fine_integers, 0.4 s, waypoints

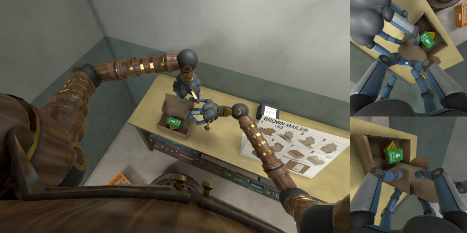R 561 22 179, 16 83 -53, 74 26 62, 52, tips 0 -36 179, 36 0 179, 0 36 178, -36 0 178. L 582 58 281, 15 -3 -99, -97 17 -16, 62, tips 0 12 179, 24 -1 178, 0 -70 179, -24 0 178. Base. Camera 100 14 916, 48 11 -87, 22 -98 0
56128,2200,17882,-11468,-22618,-13455,5199,0,-3586,17858,3578,29,17854,3,3572,17843,-3582,-42,17842,58171,5836,28081,-19567,23207,-1847,6218,0,1228,17915,2418,-71,17827,15,-6950,17942,-2369,-8,17809,0,0,0

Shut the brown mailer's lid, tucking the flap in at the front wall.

56129,2228,17917,-11493,-22597,-13487,5189,0,-3620,17881,3570,35,17858,5,3561,17847,-3590,-45,17849,58149,5828,27676,-19585,23223,-1834,6252,0,1298,17923,2632,283,18144,15,-6991,17945,-3037,6,18096,4,-10,5
